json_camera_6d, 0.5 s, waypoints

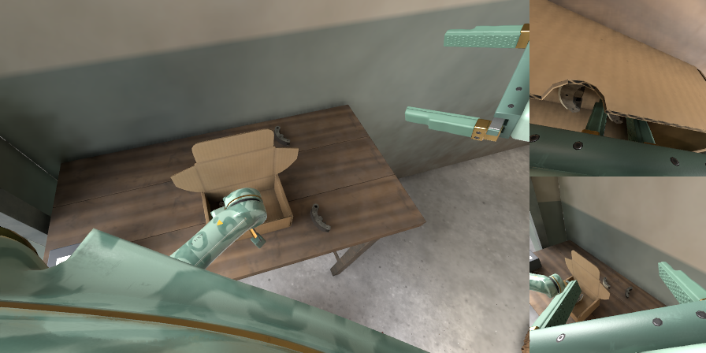R 221 -130 328, -72 -34 61, 49 -86 10, 110. L -99 106 719, -29 18 94, -88 33 -33, 24. Base. Head 19 57. Camera 684, 0 -54 -84
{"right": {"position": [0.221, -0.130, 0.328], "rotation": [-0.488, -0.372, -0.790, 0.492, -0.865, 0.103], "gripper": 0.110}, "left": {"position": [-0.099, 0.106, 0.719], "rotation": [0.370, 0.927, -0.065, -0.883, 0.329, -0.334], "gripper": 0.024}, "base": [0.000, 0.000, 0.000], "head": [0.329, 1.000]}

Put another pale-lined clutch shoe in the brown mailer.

{"right": {"position": [0.221, -0.130, 0.328], "rotation": [-0.488, -0.372, -0.790, 0.491, -0.865, 0.103], "gripper": 0.110}, "left": {"position": [-0.100, 0.105, 0.720], "rotation": [0.369, 0.927, -0.065, -0.883, 0.329, -0.335], "gripper": 0.040}, "base": [0.000, 0.000, 0.000], "head": [0.330, 1.000]}
